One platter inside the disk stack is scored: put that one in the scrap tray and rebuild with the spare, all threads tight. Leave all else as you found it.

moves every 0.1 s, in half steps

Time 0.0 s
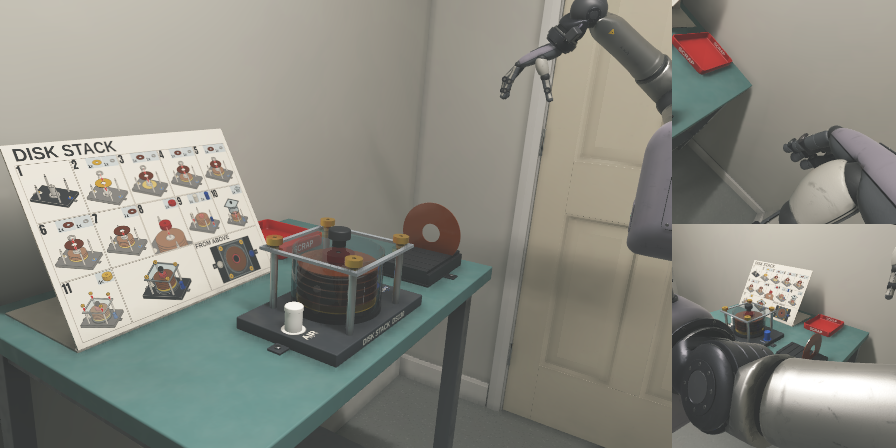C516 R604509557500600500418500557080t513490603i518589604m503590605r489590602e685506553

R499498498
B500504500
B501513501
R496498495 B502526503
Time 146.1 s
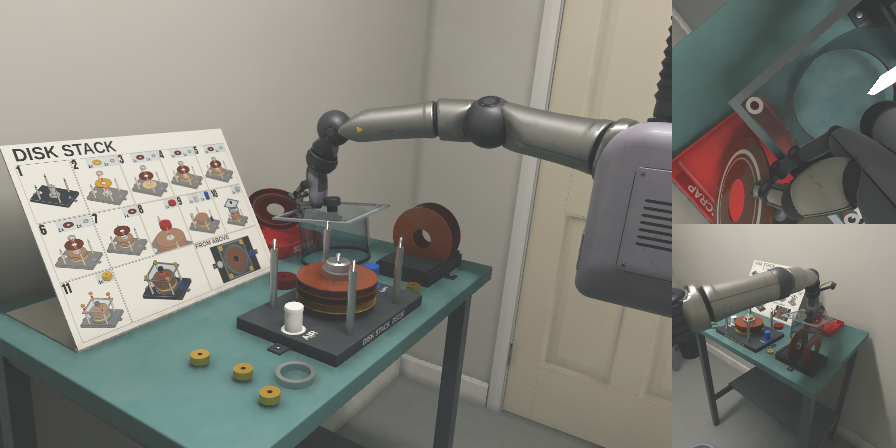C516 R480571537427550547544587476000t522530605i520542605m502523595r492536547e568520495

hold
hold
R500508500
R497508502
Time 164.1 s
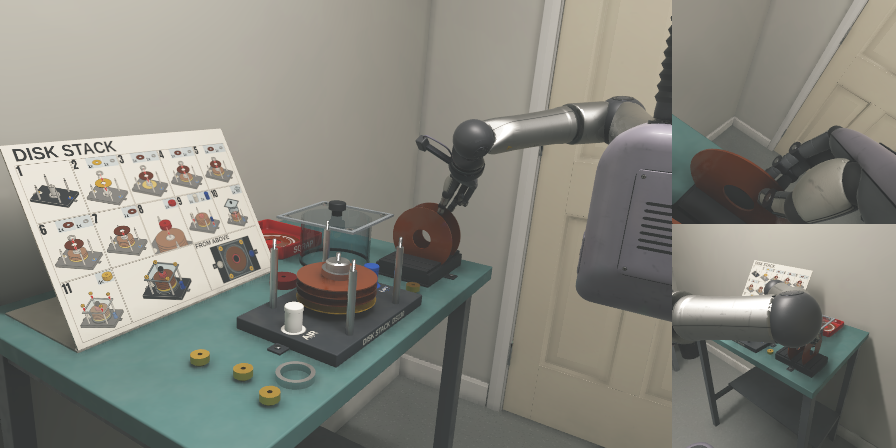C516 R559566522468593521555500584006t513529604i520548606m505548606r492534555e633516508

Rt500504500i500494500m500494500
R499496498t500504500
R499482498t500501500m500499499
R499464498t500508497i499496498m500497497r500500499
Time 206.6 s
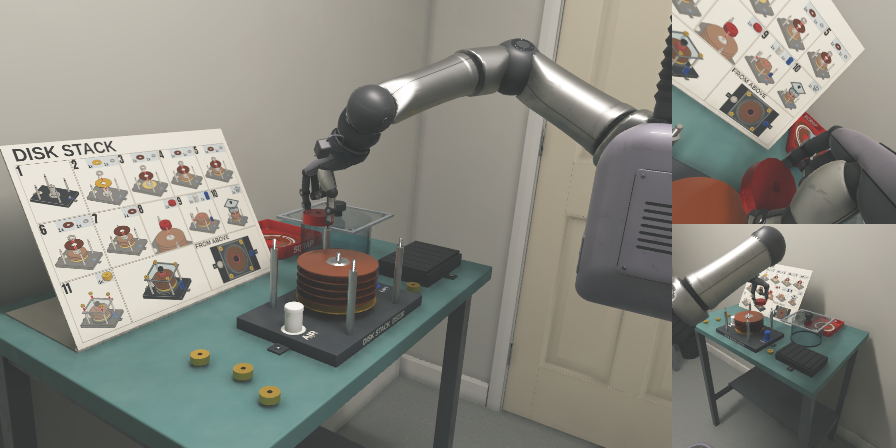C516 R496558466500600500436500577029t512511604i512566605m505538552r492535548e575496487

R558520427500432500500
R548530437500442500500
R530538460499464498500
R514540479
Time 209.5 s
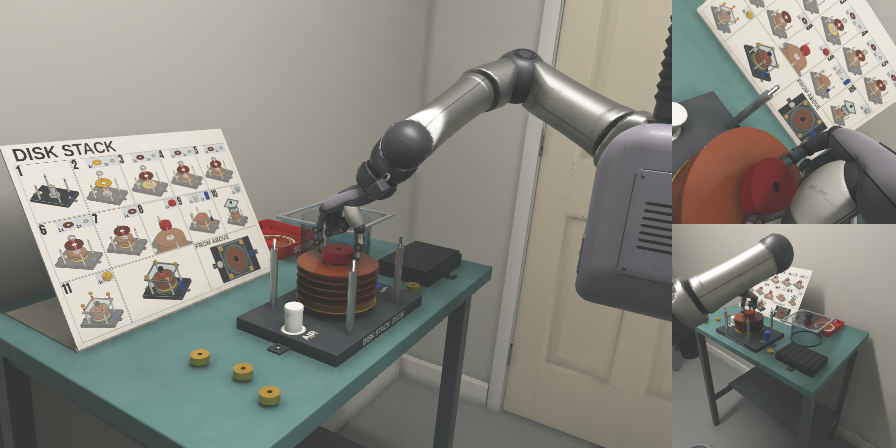C516 R505569455500600500412500547036t511506604i512570605m505538552r492536547e579499492

Rt501495500i500507500m500498506
Rm500499506r500500505
Rt501500500m500500505r500499505
R507498500m500500504
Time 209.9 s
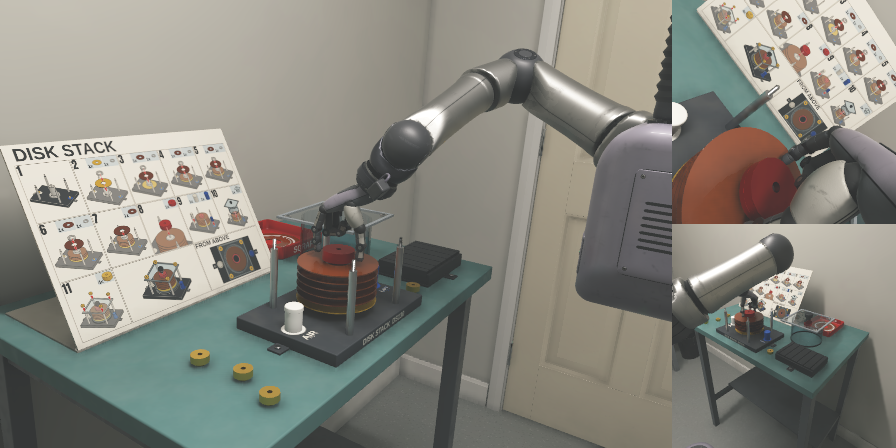C516 R505569455500600500412500547042t512501604i512576605m505536559r492534553e579499492

R542498509t500501500m500500503r500499503
R578498514m500500502
R589498489
R570498450e510490500
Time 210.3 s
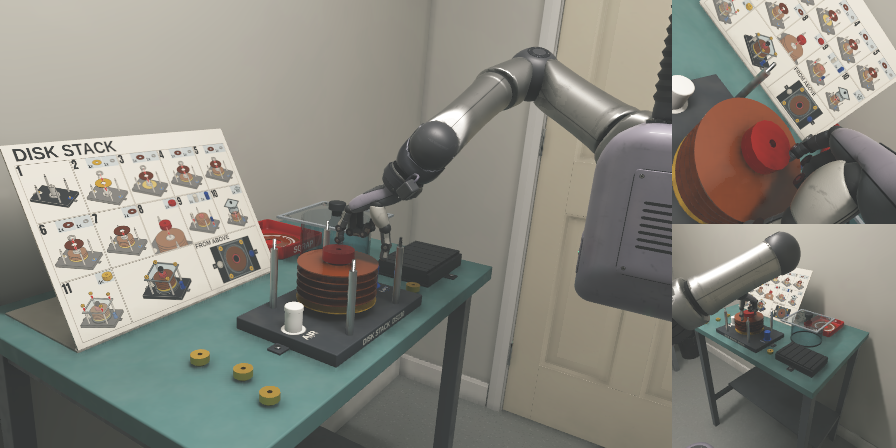C516 R517569456500600500412500548044t512502604i510581604m505536562r492534555e586498496

R519498418i501494501e458492471
R466498411i504494501e428500454
R424500445i504499501e434506459
R414502502i503507500
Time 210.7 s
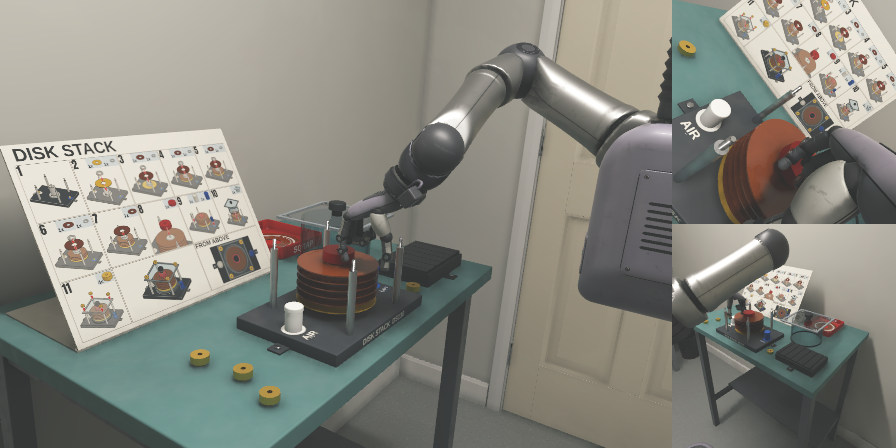C516 R512569444500600500412500547037t512502604i514568606m505536562r492534555e577497490

R452502563i501509500
R504502589i500509499
R554500569i500507499
R581500525
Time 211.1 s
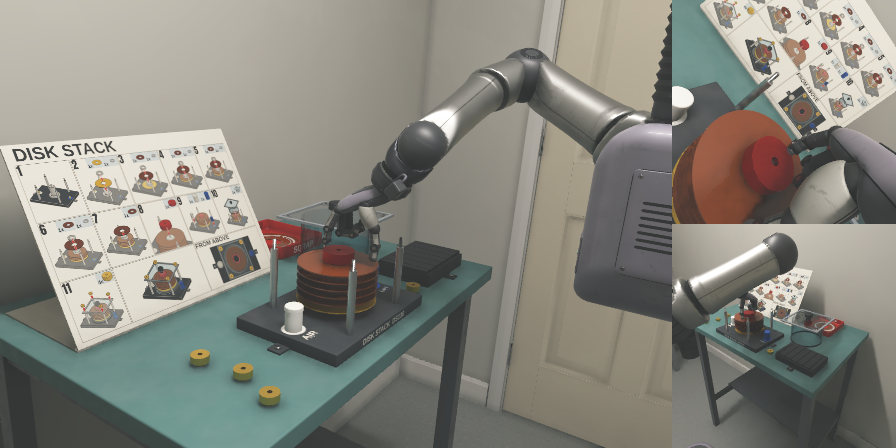C516 R513569457500600500412500547045t512503604i516585604m505536562r492534555e583499495

R565498464i499495501
R529498418i498491502e466490475
R473498413i500490502
R429500428i504491502
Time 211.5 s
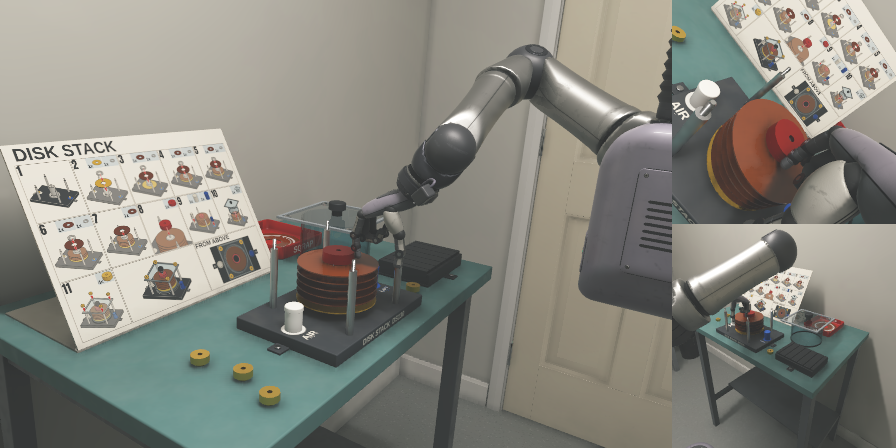C516 R518569447500600500413500549037t512502604i511568606m505536562r492534555e582497493

R412502486i503502500
R434504549i501509500
R495502586i500510499
R546500583i499509499
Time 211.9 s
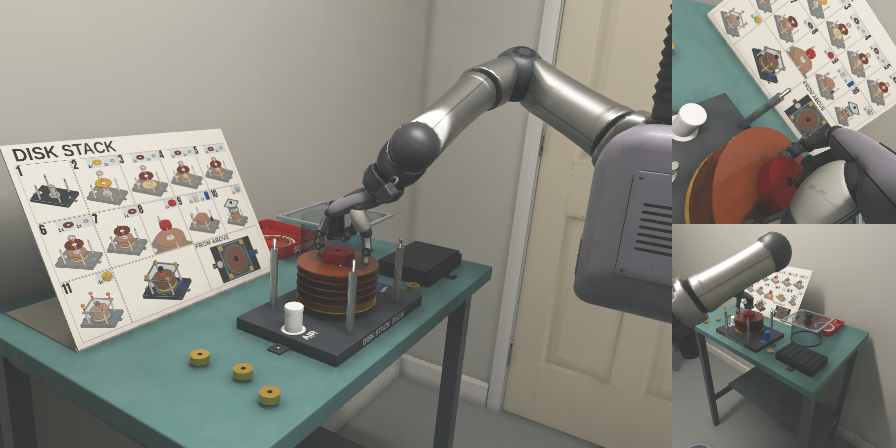C516 R508570453500600500412500547043t512503604i516581605m505536562r492534555e579499492

R578500534i497501499e561502539
R576498475
R535498426i498493501
R485498409i501492502
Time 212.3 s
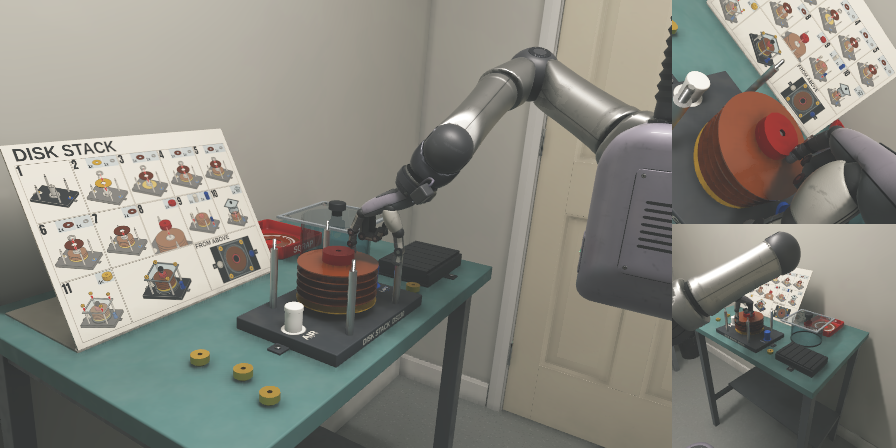C516 R520570452500600500413500549041t512502604i510576605m505536562r492534555e585498496

R436500431i503494502
R409502475i503503500
R434504542500498500500i502508500
R481500584i501510499e539518539
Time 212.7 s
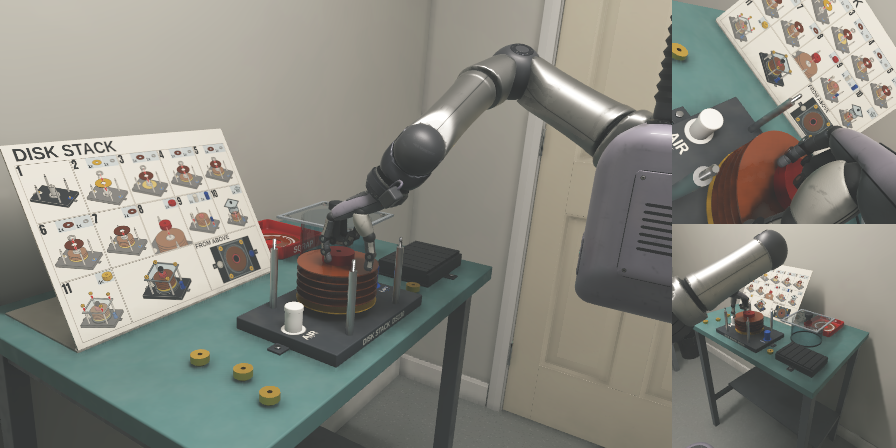C516 R508570448500600500412500547039t512502604i516573606m505536562r492534555e576498489

R537500583i499509499
R574500549i497503499
R575500484i497497500
R548498434i498494501
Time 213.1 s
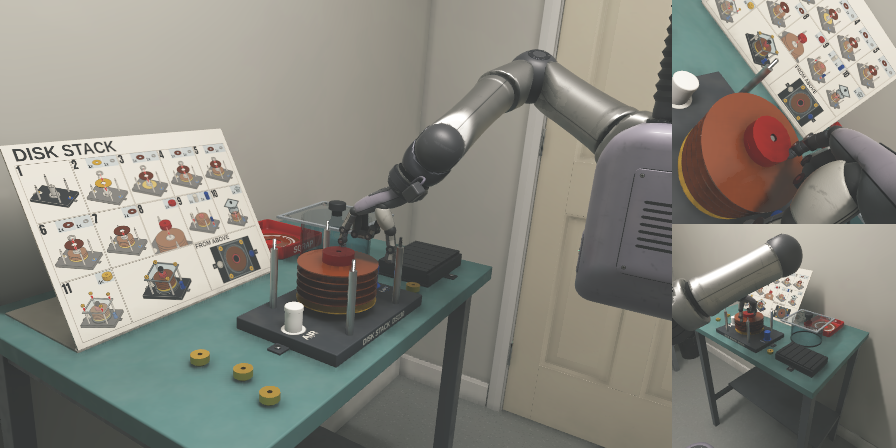C516 R518570455500600500412500548045t512502604i510584604m505536562r492534555e586499497

R493498413i500492502
R445500419i503492502
R414502465i503500501
R420504527i502508500e486520501
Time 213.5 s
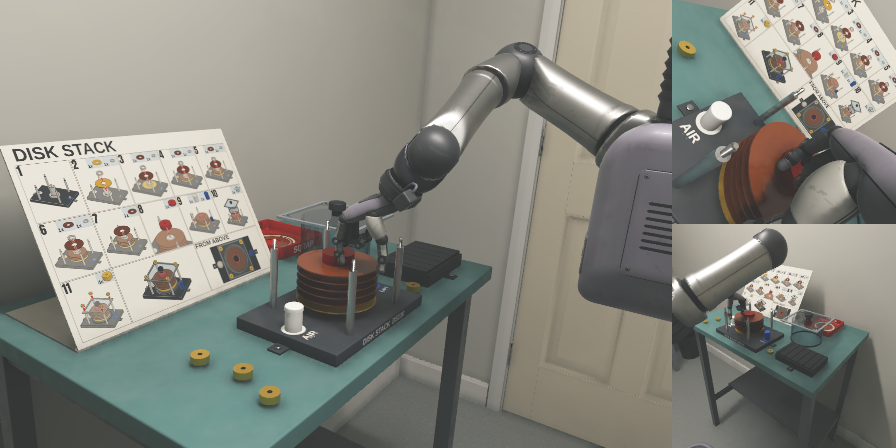C516 R511570444500600501412500547037t512502604i513568606m505536562r492534555e576497489

R471502582i501510499
R524500596i500510499
R573500561i498505499
R590498500
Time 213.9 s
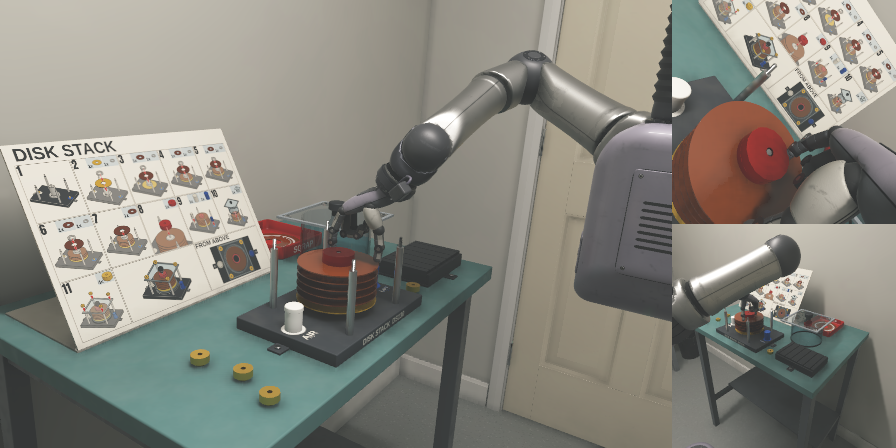C516 R515570458500600500412500547044t512502604i514581605m505536562r492534555e585499496

R558498434i498497500
R505500399e438490457
R444500412i500496501e414502445
R404500452i503501500
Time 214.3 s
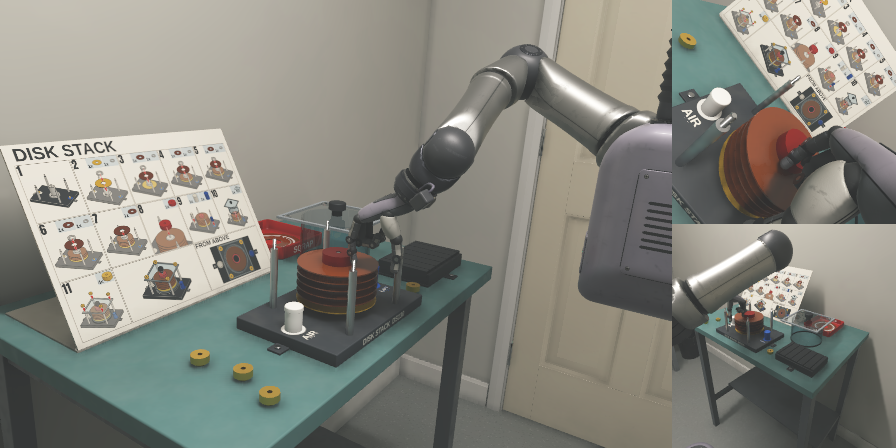C516 R516570444500600500412500547039t512502604i512571606m505536562r492534555e579498492

R408502527i502506500
R439502583i501507499
R477500580i500502500
R495498544
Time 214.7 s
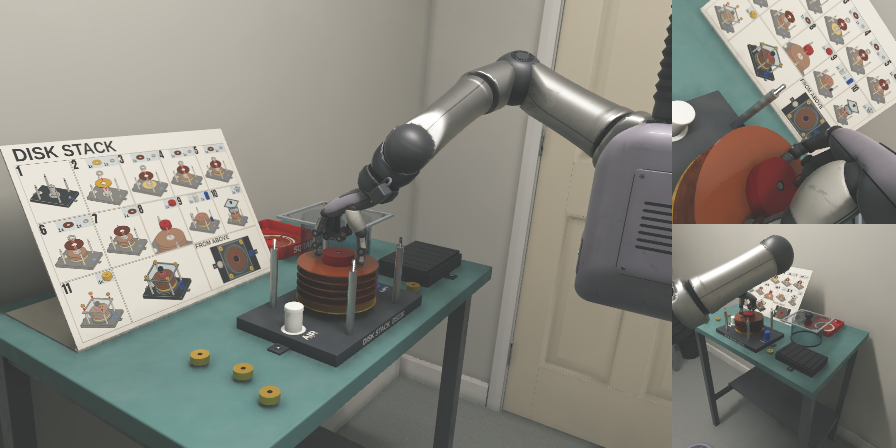C516 R506571454500600500412500547041t512503604i513577605m505536562r492534555e578500492

hold
hold
hold
hold
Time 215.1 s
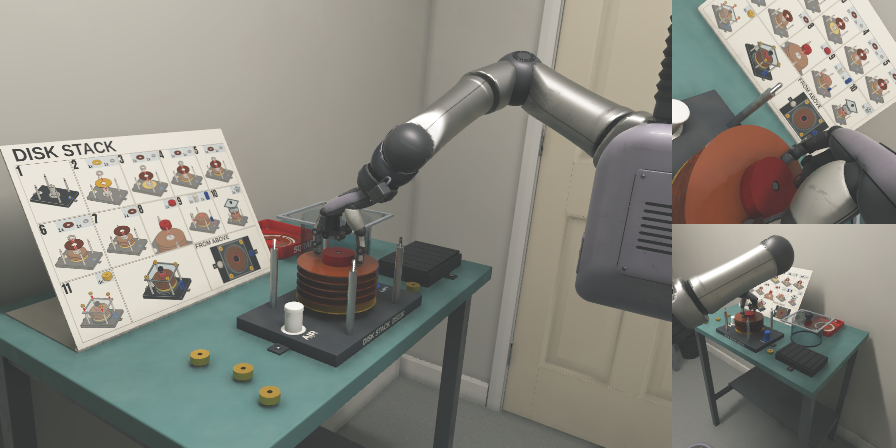C516 R505570455500600500412500547041t512502604i513577605m505536562r492534555e579500493

hold
Rt500505500i500495500
hold
Ri500495500
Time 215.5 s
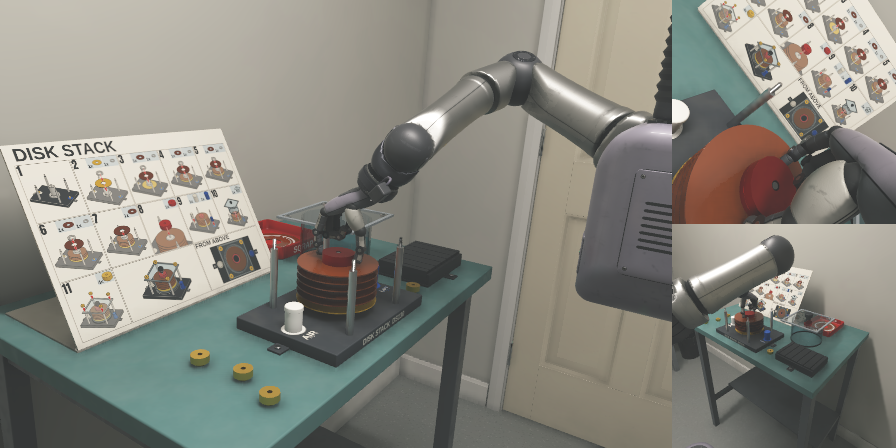C516 R505570455500600500412500547036t512506604i513572605m505536562r492534555e579500493

Rt500504500i500495500
Ri500495500
Rt500503500i500495500
Rt501504500i499500500
Ri500496500
Rt501513499i501487499m500500498r500500498
Rt501521497i502477496m500500497
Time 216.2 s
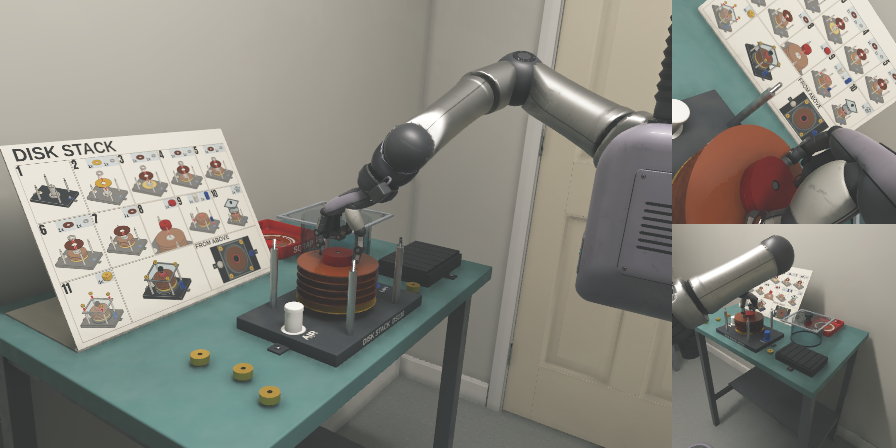C516 R505570455500600500412500547030t512510604i513568605m505536562r492534555e579500493

R500498497500514500500t502524495i503475494r500500497
R500498497500540500500t502525495i502474494m500500497
R500498497500564500500t503525495m500500497r500500498
R500498497500576500500i502474494r500500498
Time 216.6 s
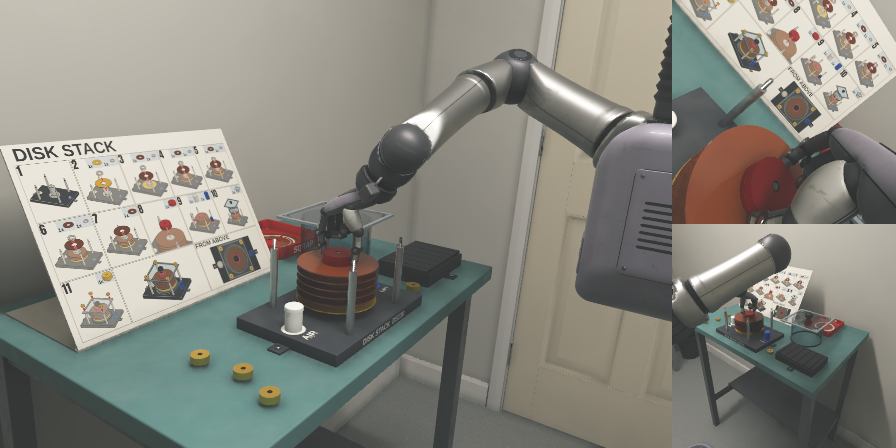C516 R505570455500600500422500563028t510511604i513567605m505536558r492534552e575499490

R502498499500580500500m500500497r500500498e451504457
R502498499500580500500
R502500499500570500500t507526495m500500498r500500498
R500498497502554499500
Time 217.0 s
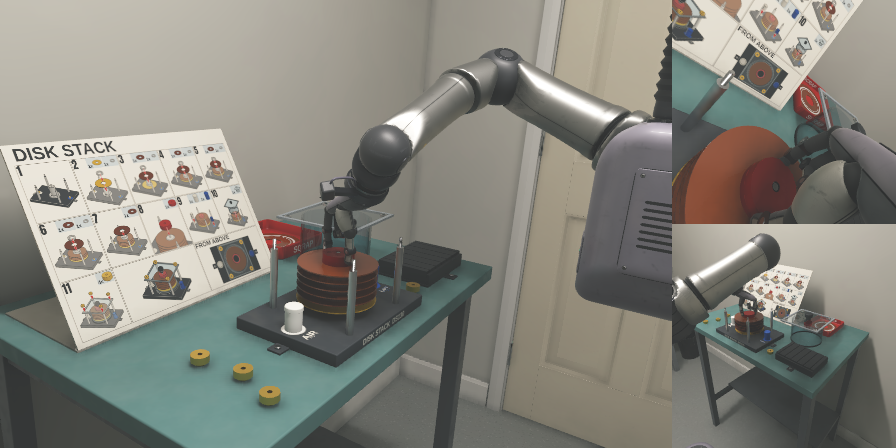C516 R505570455500600500460500591028t508511604i515567606m505537555r492534550e567500482

R500498497502538499500t509526494m500501498r500501498
R500498497500530500500
R502498499500528500500
R500498497500528500500r500501499
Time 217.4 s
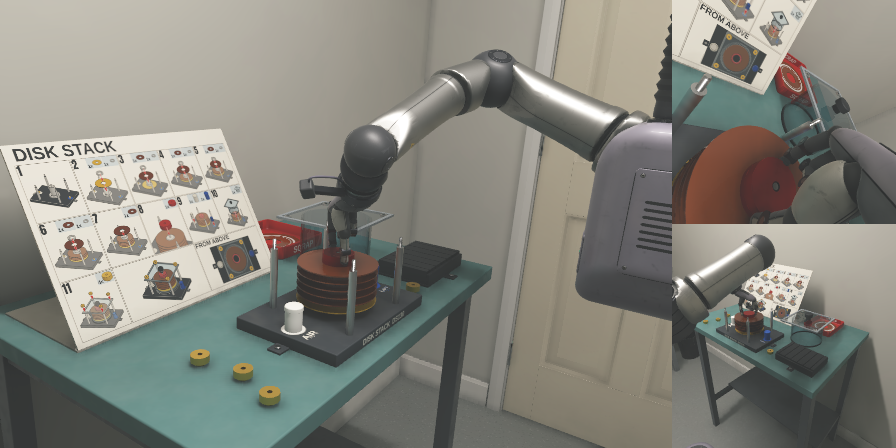C516 R505570455500600500480500598028t509511604i515567606m505537553r492535548e564501479

R500498497500522500500
Rt510526494
R502498499500506500500
hold
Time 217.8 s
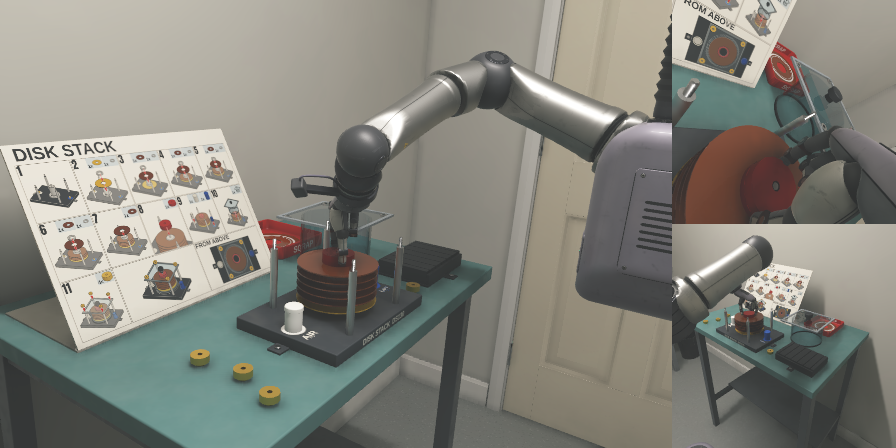C516 R505570455500600500489500599028t510511604i515567606m505537553r492536547e563501477

hold
Rt507520497i500481496
Rt502507499i499493499
Rt500499500i500501500
Rt500498500i500502500
Rt501497500i501503500
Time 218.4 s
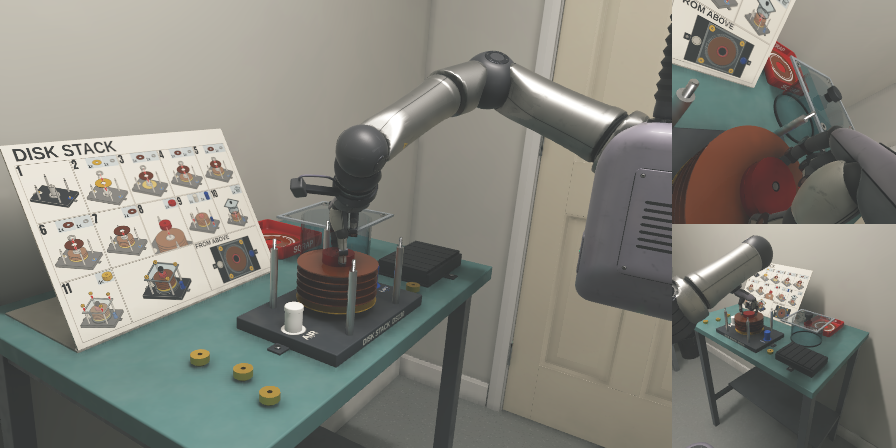C516 R505570455500600500489500599031t509509604i515568606m505537553r492536547e563501477

Rt501496500i501504500
Rt502496500i499504500m500499504r500499503
Rt502498500i498502500m500500505r500499504
R500498497t502500500i498500500m500500505r500499505
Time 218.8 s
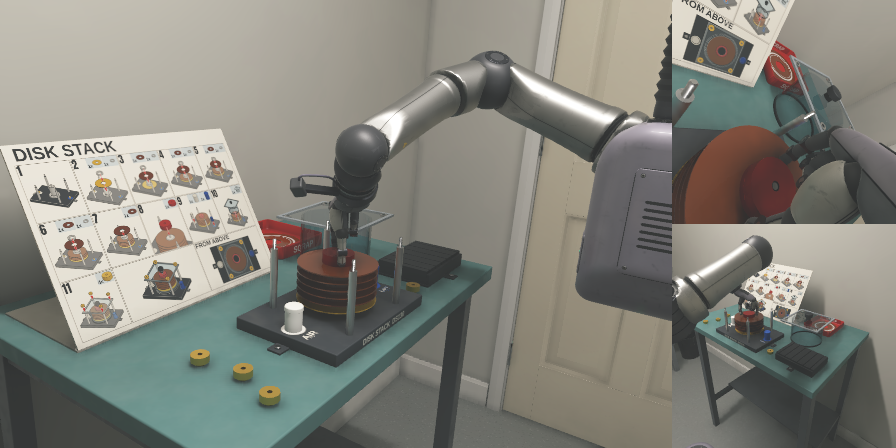C516 R505570455500600500490500599037t511505604i514573606m505537557r492535550e563501477

R500484497m500500505r500499505
R500464500t501501500m500500504r500499504
R500436503m500500503
R501418514500496500500m500500502
